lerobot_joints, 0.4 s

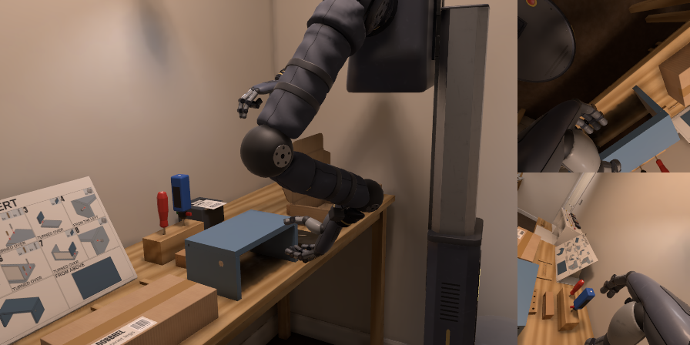R joints 89 71 -116 122 51 -9 26, 475 -171 379, 24 29 -93, 60 71 37, 72, tips 14 3 124, 24 90 125, 7 91 126, -10 40 66, -22 39 60. L joints 26 35 -125 109 -40 -88 -63, 247 141 138, 98 -15 -9, 9 -5 99, 57, tips 15 -11 124, 21 -82 125, 4 -82 125, -12 -83 121, -28 -84 109. Torso joints 917. Base. Camera -181 1200 569, 42 -88 -23, -91 -42 -4
{"right_j1.pos": 88.9, "right_j2.pos": 70.5, "right_j3.pos": -116.3, "right_j4.pos": 121.6, "right_j5.pos": 50.6, "right_j6.pos": -9.0, "right_j7.pos": 25.8, "right_grip.pos": 75, "right_thumb_x.pos": 14.5, "right_thumb_y.pos": 3.0, "right_thumb_z.pos": 124.4, "right_index_x.pos": 23.8, "right_index_y.pos": 89.9, "right_index_z.pos": 125.5, "right_middle_x.pos": 6.7, "right_middle_y.pos": 90.6, "right_middle_z.pos": 125.7, "right_ring_x.pos": -9.9, "right_ring_y.pos": 40.0, "right_ring_z.pos": 65.8, "right_little_x.pos": -21.6, "right_little_y.pos": 38.6, "right_little_z.pos": 59.9, "left_j1.pos": 26.2, "left_j2.pos": 34.5, "left_j3.pos": -124.8, "left_j4.pos": 108.9, "left_j5.pos": -39.7, "left_j6.pos": -88.0, "left_j7.pos": -63.0, "left_grip.pos": 59, "left_thumb_x.pos": 15.4, "left_thumb_y.pos": -10.7, "left_thumb_z.pos": 124.0, "left_index_x.pos": 20.7, "left_index_y.pos": -82.1, "left_index_z.pos": 125.4, "left_middle_x.pos": 3.8, "left_middle_y.pos": -82.4, "left_middle_z.pos": 124.9, "left_ring_x.pos": -12.2, "left_ring_y.pos": -82.6, "left_ring_z.pos": 121.4, "left_little_x.pos": -27.8, "left_little_y.pos": -84.4, "left_little_z.pos": 108.9, "t1.pos": 916.9, "forward.pos": 0.0, "left.pos": 0.0, "turn_left.pos": 0.0}

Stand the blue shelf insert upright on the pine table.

{"right_j1.pos": 88.9, "right_j2.pos": 70.5, "right_j3.pos": -116.4, "right_j4.pos": 121.6, "right_j5.pos": 50.7, "right_j6.pos": -8.9, "right_j7.pos": 25.8, "right_grip.pos": 76, "right_thumb_x.pos": 13.8, "right_thumb_y.pos": 2.8, "right_thumb_z.pos": 124.8, "right_index_x.pos": 23.8, "right_index_y.pos": 90.1, "right_index_z.pos": 125.5, "right_middle_x.pos": 6.7, "right_middle_y.pos": 90.7, "right_middle_z.pos": 125.7, "right_ring_x.pos": -9.9, "right_ring_y.pos": 39.9, "right_ring_z.pos": 65.8, "right_little_x.pos": -21.3, "right_little_y.pos": 38.6, "right_little_z.pos": 59.9, "left_j1.pos": 26.2, "left_j2.pos": 34.5, "left_j3.pos": -124.8, "left_j4.pos": 108.6, "left_j5.pos": -39.8, "left_j6.pos": -87.8, "left_j7.pos": -62.7, "left_grip.pos": 59, "left_thumb_x.pos": 15.5, "left_thumb_y.pos": -10.8, "left_thumb_z.pos": 124.0, "left_index_x.pos": 20.7, "left_index_y.pos": -82.0, "left_index_z.pos": 125.4, "left_middle_x.pos": 3.8, "left_middle_y.pos": -82.4, "left_middle_z.pos": 124.8, "left_ring_x.pos": -12.2, "left_ring_y.pos": -82.8, "left_ring_z.pos": 121.4, "left_little_x.pos": -27.5, "left_little_y.pos": -84.3, "left_little_z.pos": 108.9, "t1.pos": 916.9, "forward.pos": 0.0, "left.pos": 0.0, "turn_left.pos": 0.0}
